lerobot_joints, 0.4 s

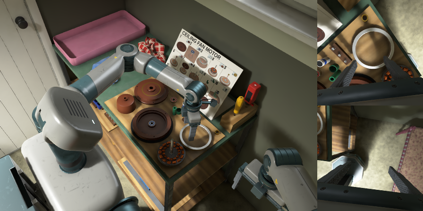R joints -30 125 35 127 -65 72 -127, 448 -337 245, 0 0 -100, 0 -100 0, 128. L joints 85 26 -91 103 -95 88 -133, 575 77 62, -1 0 -100, -51 -86 1, 90. Torso joints 662. Base. Camera 27 -390 1075, 40 51 -76, 79 -62 0
{"right_j1.pos": -29.6, "right_j2.pos": 125.4, "right_j3.pos": 35.4, "right_j4.pos": 127.4, "right_j5.pos": -65.0, "right_j6.pos": 72.5, "right_j7.pos": -126.9, "right_grip.pos": 100, "left_j1.pos": 84.6, "left_j2.pos": 26.1, "left_j3.pos": -91.1, "left_j4.pos": 103.1, "left_j5.pos": -95.1, "left_j6.pos": 87.8, "left_j7.pos": -133.5, "left_grip.pos": 71, "t1.pos": 662.0, "forward.pos": 0.0, "left.pos": 0.0, "turn_left.pos": 0.0}

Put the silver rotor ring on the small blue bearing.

{"right_j1.pos": -29.6, "right_j2.pos": 125.4, "right_j3.pos": 35.4, "right_j4.pos": 127.5, "right_j5.pos": -65.0, "right_j6.pos": 72.5, "right_j7.pos": -126.8, "right_grip.pos": 100, "left_j1.pos": 83.7, "left_j2.pos": 21.4, "left_j3.pos": -91.6, "left_j4.pos": 97.4, "left_j5.pos": -96.6, "left_j6.pos": 87.0, "left_j7.pos": -133.9, "left_grip.pos": 71, "t1.pos": 662.0, "forward.pos": 0.0, "left.pos": 0.0, "turn_left.pos": 0.0}
